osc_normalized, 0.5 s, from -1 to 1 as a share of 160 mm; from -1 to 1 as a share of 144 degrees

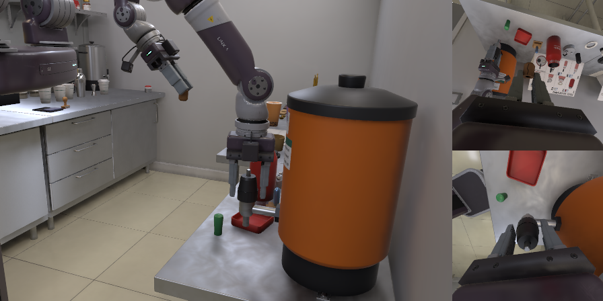R 563 -180 139, 0 0 -100, 98 -18 0, 53. L 424 46 328, 61 -24 -76, 37 93 1, 21. Base. Camera 434 -897 430, 11 96 -27, 99 -10 4

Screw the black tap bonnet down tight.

[0.000, 0.000, -0.002, 0.002, -0.002, 0.389, -0.13, 0.000, 0.000, 0.000, 0.000, 0.000, 0.000, 0.65, 0.000, 0.000, 0.000]
